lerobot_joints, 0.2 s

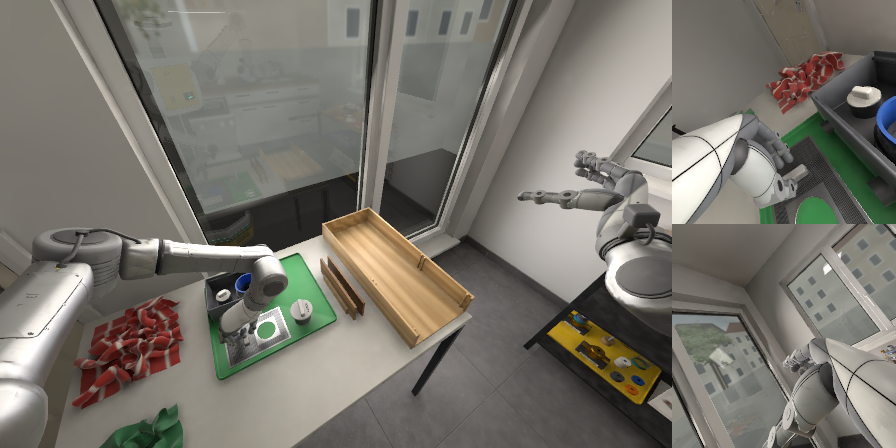R joints -14 131 -23 144 -27 -80 -146, 525 -396 513, 94 29 -17, 34 -87 37, 104, tips 9 -10 133, 25 112 135, 7 113 135, -11 113 131. L joints 65 46 -92 92 -104 98 1, 471 264 43, 0 0 -100, 48 -88 0, 23, tips 15 -30 134, 26 -69 136, 7 -70 135, -11 -43 72. Torso joints 791. Base. Camera 141 -1 720, 77 0 -64, 0 -100 0
{"right_j1.pos": -14.2, "right_j2.pos": 130.9, "right_j3.pos": -23.2, "right_j4.pos": 144.3, "right_j5.pos": -27.0, "right_j6.pos": -79.9, "right_j7.pos": -145.6, "right_grip.pos": 100, "right_thumb_x.pos": 8.8, "right_thumb_y.pos": -10.0, "right_thumb_z.pos": 133.1, "right_index_x.pos": 24.9, "right_index_y.pos": 112.3, "right_index_z.pos": 134.9, "right_middle_x.pos": 6.5, "right_middle_y.pos": 112.7, "right_middle_z.pos": 135.3, "right_ring_x.pos": -11.4, "right_ring_y.pos": 113.1, "right_ring_z.pos": 131.3, "left_j1.pos": 64.9, "left_j2.pos": 46.2, "left_j3.pos": -92.4, "left_j4.pos": 91.6, "left_j5.pos": -104.0, "left_j6.pos": 98.1, "left_j7.pos": 1.5, "left_grip.pos": 22, "left_thumb_x.pos": 15.3, "left_thumb_y.pos": -30.2, "left_thumb_z.pos": 133.7, "left_index_x.pos": 25.5, "left_index_y.pos": -68.7, "left_index_z.pos": 135.5, "left_middle_x.pos": 7.0, "left_middle_y.pos": -69.5, "left_middle_z.pos": 135.2, "left_ring_x.pos": -10.7, "left_ring_y.pos": -43.5, "left_ring_z.pos": 71.7, "t1.pos": 790.9, "forward.pos": 0.0, "left.pos": 0.0, "turn_left.pos": 0.0}

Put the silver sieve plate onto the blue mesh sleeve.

{"right_j1.pos": -14.2, "right_j2.pos": 130.9, "right_j3.pos": -23.2, "right_j4.pos": 144.3, "right_j5.pos": -27.1, "right_j6.pos": -80.0, "right_j7.pos": -145.5, "right_grip.pos": 100, "right_thumb_x.pos": 8.8, "right_thumb_y.pos": -9.9, "right_thumb_z.pos": 133.1, "right_index_x.pos": 24.9, "right_index_y.pos": 112.2, "right_index_z.pos": 134.9, "right_middle_x.pos": 6.5, "right_middle_y.pos": 112.7, "right_middle_z.pos": 135.4, "right_ring_x.pos": -11.4, "right_ring_y.pos": 113.0, "right_ring_z.pos": 131.4, "left_j1.pos": 63.7, "left_j2.pos": 45.3, "left_j3.pos": -92.7, "left_j4.pos": 89.9, "left_j5.pos": -104.9, "left_j6.pos": 96.6, "left_j7.pos": 0.8, "left_grip.pos": 15, "left_thumb_x.pos": 15.1, "left_thumb_y.pos": -32.3, "left_thumb_z.pos": 134.3, "left_index_x.pos": 25.5, "left_index_y.pos": -63.2, "left_index_z.pos": 135.5, "left_middle_x.pos": 7.0, "left_middle_y.pos": -64.5, "left_middle_z.pos": 135.2, "left_ring_x.pos": -10.7, "left_ring_y.pos": -43.8, "left_ring_z.pos": 71.6, "t1.pos": 790.9, "forward.pos": -0.1, "left.pos": -0.1, "turn_left.pos": 0.0}
